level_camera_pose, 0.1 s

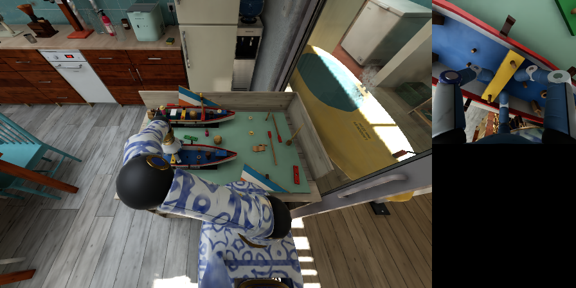R -210 670 367, 0 100 4, 100 0 0, 39, tips 0 -28 133, 24 13 132, -23 14 133. Base. Head 0 57. Camera 1594, 0 84 55, 100 0 0
R448667342500600504600500500039t500500500i500500500m500500500 B500500500 E500500

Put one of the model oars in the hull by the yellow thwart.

R449663342500600504600500500039t500501500
